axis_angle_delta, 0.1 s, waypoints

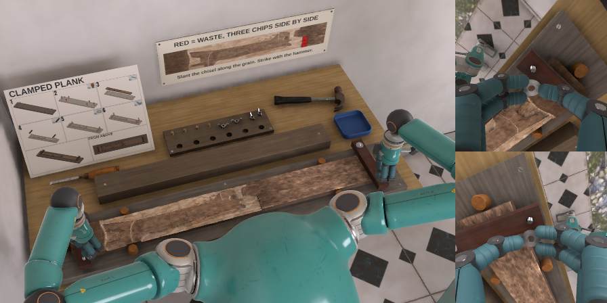R 285 -457 78, 0 0 -100, -96 29 0, 13, tips 0 -18 130, 12 12 132, -12 12 131. L 294 453 78, -1 1 -100, 77 64 0, 11, tips 0 17 130, 12 -11 130, -12 -12 131. Base. Camera -518 304 1376, 61 -20 -77, -30 -95 0

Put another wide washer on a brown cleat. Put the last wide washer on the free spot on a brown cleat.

right position: -0.1 -0.3 -0.5; rotation: -0.34 0.22 0.91 0.6; gripper: 0.0; thumb: 0.0 0.5 -0.2; index: 0.0 -0.2 -0.1; middle: 0.0 -0.4 -0.2
left position: -0.2 0.3 -0.5; rotation: -0.07 -0.80 0.59 0.8; gripper: 0.0; thumb: 0.0 -0.4 -0.2; index: 0.0 0.2 -0.2; middle: 0.0 0.4 -0.1
base: 0.0 0.0 0.0
